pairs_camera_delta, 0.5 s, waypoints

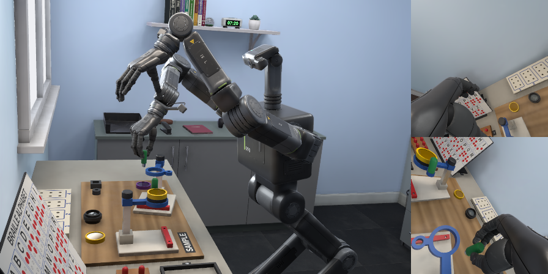R -213 58 1593, -8 96 25, -66 14 -74, 11, tips 15 33 124, 23 61 125, 6 58 125, -10 41 57, -22 41 51. L -183 -115 1288, -7 97 25, 91 -4 42, 96, tips 15 12 123, 21 -106 124, 4 -106 125, -13 -107 122, -28 -104 102. Base. Camera 669, 7 -97 -25

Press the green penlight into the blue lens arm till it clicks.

R: position x=+91 y=-7 z=-43 rotation rx=-0.4 ry=+5.4 rz=+0.7 grip=-11 thumb thumb_x=+0 thumb_y=+10 thumb_z=-3 index index_x=+0 index_y=-4 index_z=-1 middle middle_x=+0 middle_y=-6 middle_z=-3 ring ring_x=+0 ring_y=+1 ring_z=-1 little little_x=+0 little_y=+0 little_z=+0 | L: rotation rx=+0.1 ry=+0.1 rz=-0.2 | base forward=-1 left=+0 turn_left=+0.0
